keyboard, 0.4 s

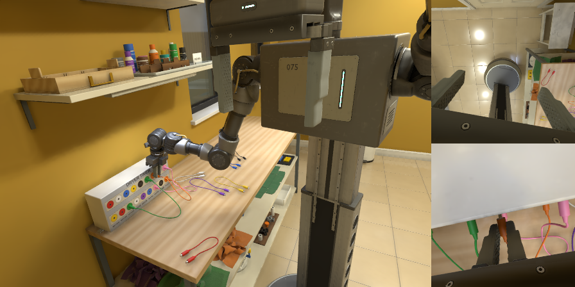R -343 580 1083, -20 97 11, 48 0 88, 12. L 51 76 290, 0 100 0, -73 0 69, 110. Base. Camera 717, -3 38 93, 100 8 0

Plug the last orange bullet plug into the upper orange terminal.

R> a6 w3 x12
